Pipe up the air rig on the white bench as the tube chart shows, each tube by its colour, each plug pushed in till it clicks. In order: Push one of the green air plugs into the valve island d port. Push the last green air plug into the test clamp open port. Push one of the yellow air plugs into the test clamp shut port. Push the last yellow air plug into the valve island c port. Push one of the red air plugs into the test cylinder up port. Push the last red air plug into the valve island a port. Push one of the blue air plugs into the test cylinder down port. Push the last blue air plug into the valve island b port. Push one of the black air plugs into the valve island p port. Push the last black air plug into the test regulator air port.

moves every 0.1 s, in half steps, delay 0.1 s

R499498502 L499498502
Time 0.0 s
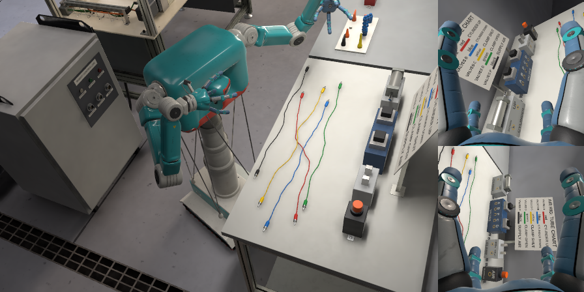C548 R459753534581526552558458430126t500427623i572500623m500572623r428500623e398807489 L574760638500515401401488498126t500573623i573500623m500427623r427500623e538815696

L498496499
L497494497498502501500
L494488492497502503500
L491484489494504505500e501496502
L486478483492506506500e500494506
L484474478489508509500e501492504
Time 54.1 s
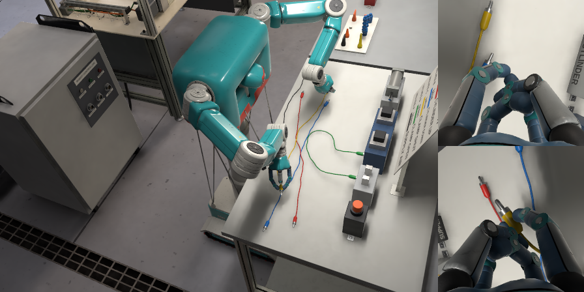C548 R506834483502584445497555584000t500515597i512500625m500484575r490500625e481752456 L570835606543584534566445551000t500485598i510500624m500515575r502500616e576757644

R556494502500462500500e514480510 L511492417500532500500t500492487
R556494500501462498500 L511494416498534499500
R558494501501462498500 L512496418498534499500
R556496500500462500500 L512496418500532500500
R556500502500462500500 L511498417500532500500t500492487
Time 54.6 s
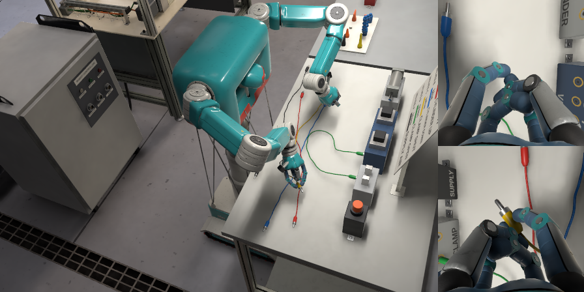C548 R523834484521584450468554577000t500515598i512500625m500484575r490500625e484748458 L574834582551584519579446529000t500485598i510500624m500515576r502500616e575756629

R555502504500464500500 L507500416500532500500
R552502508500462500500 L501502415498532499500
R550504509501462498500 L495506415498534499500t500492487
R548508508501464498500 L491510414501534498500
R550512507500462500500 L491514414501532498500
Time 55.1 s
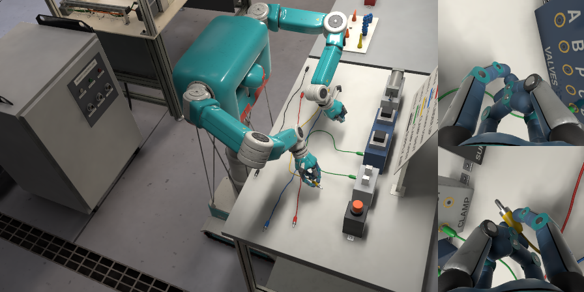C548 R538836485537584460443554561000t500515597i512500625m500484575r490500625e486747459 L575836559554584502584446504000t500485598i510500624m500515575r502500616e570758615

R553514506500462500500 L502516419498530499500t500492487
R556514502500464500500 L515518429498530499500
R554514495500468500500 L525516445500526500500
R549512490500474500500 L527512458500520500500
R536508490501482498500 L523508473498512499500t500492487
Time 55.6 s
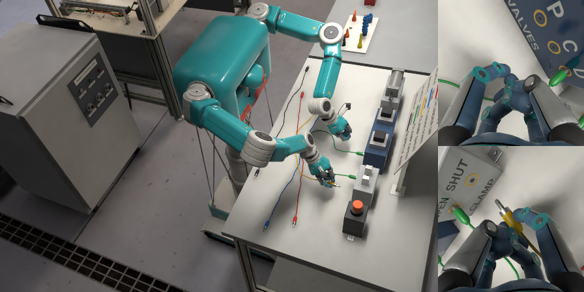C548 R553841486547584474426554540000t500515598i512500625m500484575r490500625e488749461 L578841539553584489582446481000t500485598i510500624m500515575r502500616e566762606

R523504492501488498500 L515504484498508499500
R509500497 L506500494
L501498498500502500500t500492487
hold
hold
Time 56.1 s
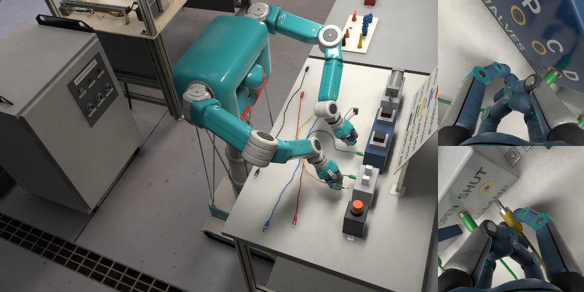C548 R558842484550584478423554534000t500515597i512500625m500484575r490500625e489749462 L582843536552584485581445477000t500485598i510500624m500515575r502500616e566763606

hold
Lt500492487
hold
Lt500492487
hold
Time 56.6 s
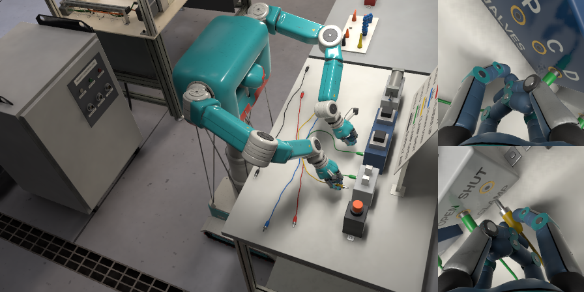C548 R558842484550584478424555534000t500515598i512500625m500484575r490500625e489749462 L582843536552584485581445477000t500484598i510500624m500515575r502500616e566763606

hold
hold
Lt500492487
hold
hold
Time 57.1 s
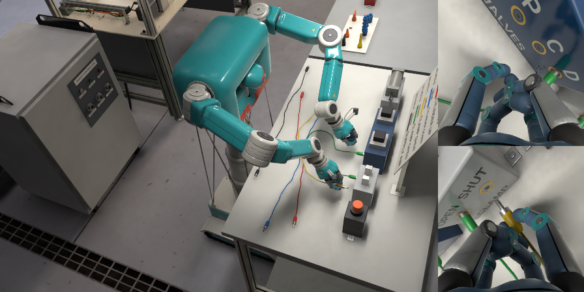C548 R558842484550584478424555534000t500515597i512500625m500484575r490500625e489749462 L582843536553584485581445477000t500485598i510500624m500515575r502500616e566763606

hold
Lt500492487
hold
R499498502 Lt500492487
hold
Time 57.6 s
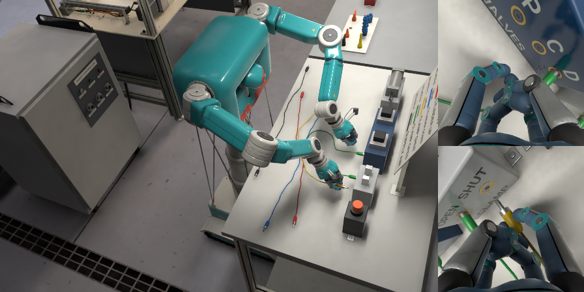C548 R558842484550584478424555534000t500515598i512500625m500484575r490500625e489749462 L582843536553584485581445477000t500484598i510500624m500515575r502500616e566763606

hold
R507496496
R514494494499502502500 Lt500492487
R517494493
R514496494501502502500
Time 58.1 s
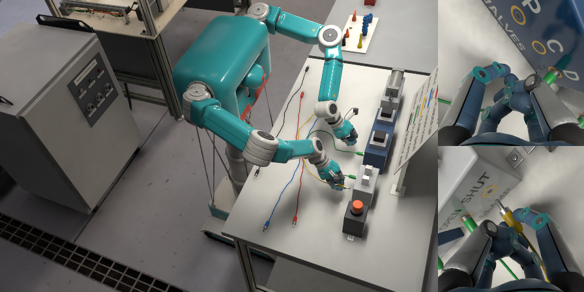C548 R560842484549584477423554535000t500515597i512500625m500484575r490500625e490749463 L582843536553584485581445477000t500485598i510500624m500515575r502500616e566763606

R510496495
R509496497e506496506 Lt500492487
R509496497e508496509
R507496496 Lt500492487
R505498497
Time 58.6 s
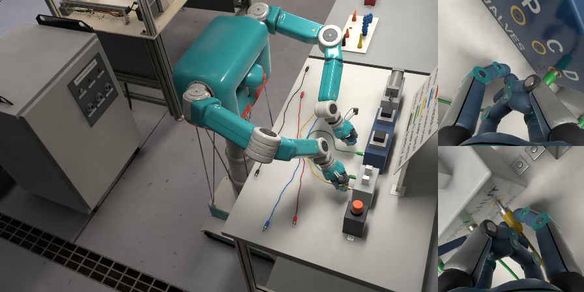C548 R563842482548585478423553536000t500515598i512500625m500484575r490500624e492748465 L582843536553584485581445477000t500484598i510500624m500515575r502500616e566763606

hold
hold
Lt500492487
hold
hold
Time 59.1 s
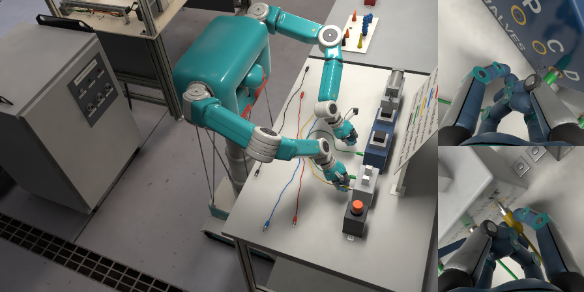C548 R564842482548585478423553536000t500515597i512500625m500484575r490500624e492749465 L582843536553584485581445477000t500485598i510500624m500515575r502500616e565763606

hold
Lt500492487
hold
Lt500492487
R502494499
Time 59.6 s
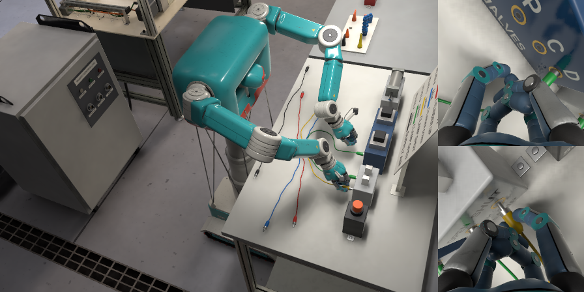C548 R564842482548585478423553536000t500515598i512500625m500484575r490500624e492749465 L581843536553584485581445477000t500484598i510500624m500515575r502500616e565763606

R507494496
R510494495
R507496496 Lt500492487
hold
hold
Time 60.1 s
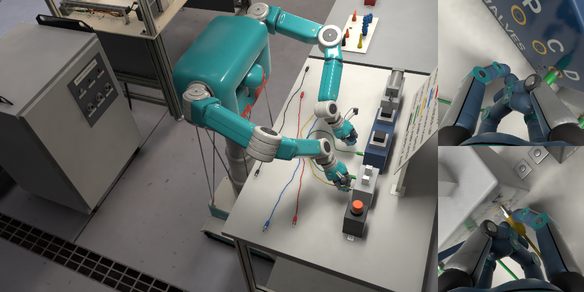C548 R565842481548585478423553536000t500515597i511500625m500484575r491500624e492749465 L581843536553584485581445477000t500485598i510500624m500515575r502500616e565763606

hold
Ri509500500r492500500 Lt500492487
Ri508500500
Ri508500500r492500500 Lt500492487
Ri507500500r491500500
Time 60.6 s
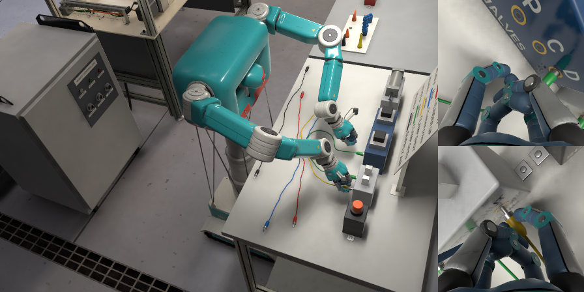C548 R565842481548585478423553536000t500515598i516500625m500484575r486500623e492749465 L582843536552584485581445477000t500484598i510500624m500515575r502500616e565763606

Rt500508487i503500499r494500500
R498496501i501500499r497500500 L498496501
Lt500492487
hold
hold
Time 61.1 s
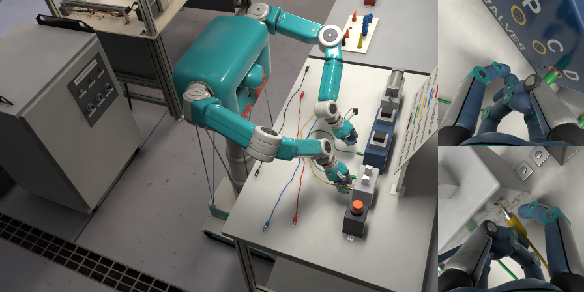C548 R565842481548585478423553536000t500515597i520500624m500484575r480500623e492749465 L582843536552584485581445477000t500485598i510500624m500515575r502500616e566763606

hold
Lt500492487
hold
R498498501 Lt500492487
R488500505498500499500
